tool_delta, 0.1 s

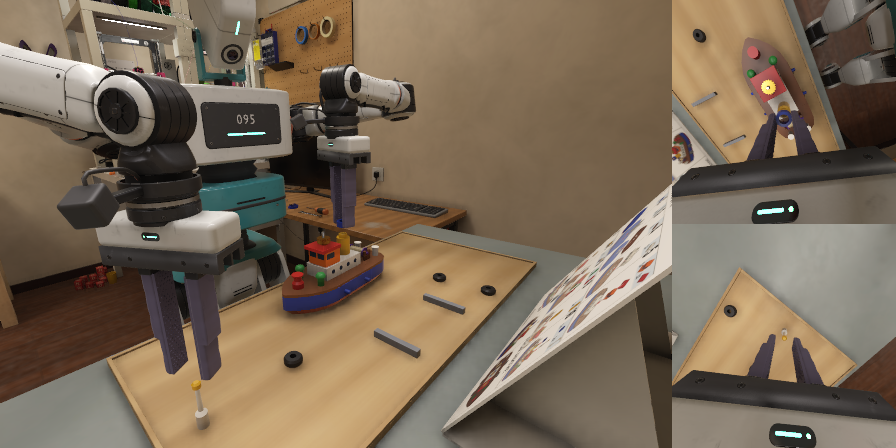R -164 243 304, 0 100 0, -97 0 24, 32. L 11 187 656, 0 100 1, -48 -1 88, 28. Base. Camera 1161, -1 29 96, 100 3 0

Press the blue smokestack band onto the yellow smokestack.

R500500500 L502500506501501500490 B500500500
